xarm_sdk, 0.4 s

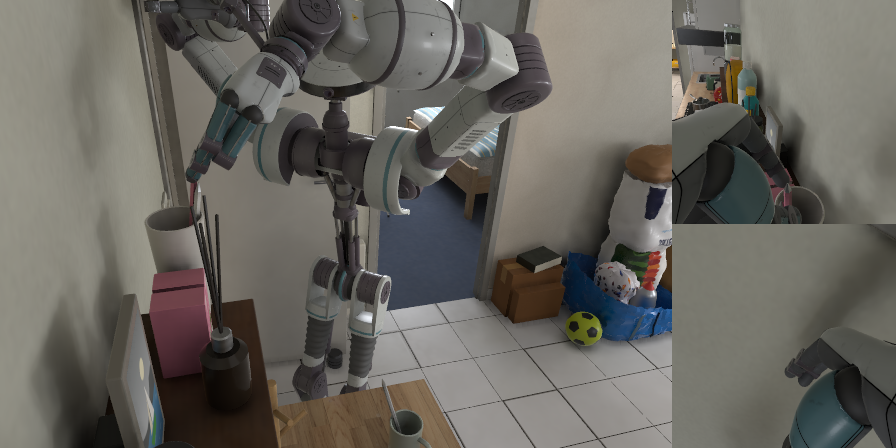R 410 -111 916, 79 60 11, 60 -80 3, 119, tips 21 -14 152, 30 130 154, 6 130 155. L 776 255 764, 48 -40 -78, -74 -66 -12, 11, tips 21 -35 153, 23 -80 155, 8 -55 93. Camera 1200 708 997, -76 -45 -47, -52 86 0
right.set_servo_cartesian([410.5, -110.9, 916.5, 13.0, -83.6, -155.9])
right.set_gripper_position(850)
right.move_thumb(21.3, -13.6, 151.9)
right.move_index(30.0, 129.6, 153.6)
right.move_middle(5.7, 130.2, 154.5)
left.set_servo_cartesian([775.5, 254.5, 763.9, -171.4, -38.2, -53.3])
left.set_gripper_position(81)
left.move_thumb(20.9, -35.4, 152.7)
left.move_index(23.2, -79.8, 154.5)
left.move_middle(8.3, -54.5, 93.1)

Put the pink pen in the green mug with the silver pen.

right.set_servo_cartesian([411.3, -110.8, 915.9, 13.0, -83.6, -155.9])
left.set_servo_cartesian([776.8, 254.3, 762.8, -171.5, -38.1, -53.2])
left.set_gripper_position(78)
left.move_thumb(21.0, -36.3, 152.7)
left.move_index(22.6, -80.3, 154.6)
left.move_middle(8.3, -54.8, 93.3)
